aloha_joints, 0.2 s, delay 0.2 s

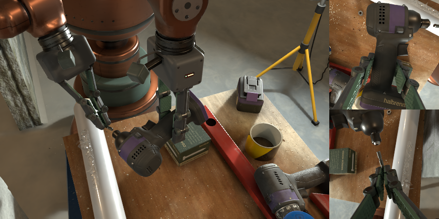R joints 86 13 -70 75 -103 61 15, 515 283 164, 14 48 -87, 90 -42 -8, 3. L joints 33 84 -20 124 85 -96 7, 504 447 217, 10 5 -99, -61 -79 -10, 42. Torso joints 366. Camera 896 587 731, -62 -25 -75, -39 92 2
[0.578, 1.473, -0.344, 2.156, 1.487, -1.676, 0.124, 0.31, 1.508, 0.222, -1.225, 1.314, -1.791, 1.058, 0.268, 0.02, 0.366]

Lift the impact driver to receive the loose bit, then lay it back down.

[0.571, 1.480, -0.333, 2.161, 1.493, -1.667, 0.124, 0.24, 1.513, 0.208, -1.216, 1.281, -1.787, 1.046, 0.237, 0.00, 0.367]
